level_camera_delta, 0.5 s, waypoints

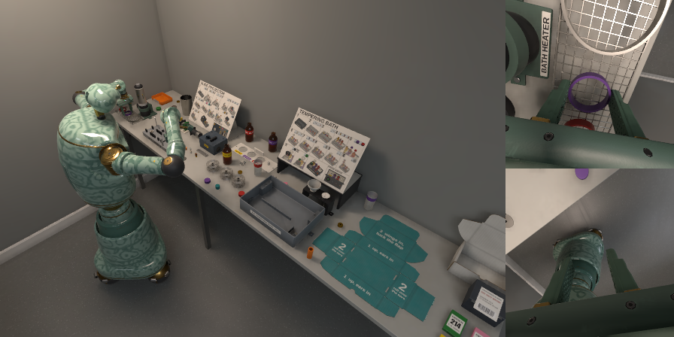R -383 950 1229, 0 100 0, 43 0 -90, 44. L -917 1146 1954, -1 100 0, -71 0 -71, 52. Base. Camera 2008, 0 65 76, 100 0 0

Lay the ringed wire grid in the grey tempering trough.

R589570567501539499500 L530435421500551501490 B500500500
